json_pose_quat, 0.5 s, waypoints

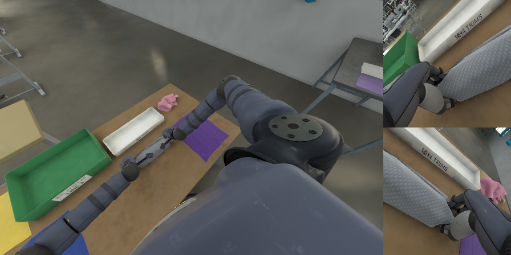R 502 -189 14, 2 1 -100, 100 9 2, 22, tips 15 32 123, 21 67 124, 4 70 124, -13 67 122, -27 69 109. L 486 53 15, 3 0 -100, -100 -9 -3, 28, tips 15 -27 124, 21 -70 125, 4 -70 125, -12 -68 122, -27 -70 109. Base. Head -40 56. Camera 103 -46 751, 43 -36 -83, -64 -77 0
{"right": {"position": [0.502, -0.189, 0.014], "rotation": [0.005, 0.673, 0.739, 0.009], "gripper": 0.022, "thumb": [0.015, 0.032, 0.123], "index": [0.021, 0.067, 0.124], "middle": [0.004, 0.070, 0.124], "ring": [-0.013, 0.067, 0.122], "little": [-0.027, 0.069, 0.109]}, "left": {"position": [0.486, 0.053, 0.015], "rotation": [0.009, -0.738, 0.675, -0.010], "gripper": 0.028, "thumb": [0.015, -0.027, 0.124], "index": [0.021, -0.070, 0.125], "middle": [0.004, -0.070, 0.125], "ring": [-0.012, -0.068, 0.122], "little": [-0.027, -0.070, 0.109]}, "base": [0.000, 0.000, 0.000], "head": [-0.695, 0.976]}

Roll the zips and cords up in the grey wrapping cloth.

{"right": {"position": [0.503, -0.188, 0.011], "rotation": [0.006, 0.674, 0.739, 0.010], "gripper": 0.009, "thumb": [0.016, 0.039, 0.122], "index": [0.021, 0.061, 0.123], "middle": [0.004, 0.066, 0.124], "ring": [-0.013, 0.063, 0.122], "little": [-0.027, 0.065, 0.109]}, "left": {"position": [0.486, 0.053, 0.013], "rotation": [0.009, -0.738, 0.675, -0.008], "gripper": 0.009, "thumb": [0.016, -0.039, 0.122], "index": [0.021, -0.063, 0.124], "middle": [0.004, -0.066, 0.124], "ring": [-0.012, -0.064, 0.122], "little": [-0.028, -0.065, 0.109]}}
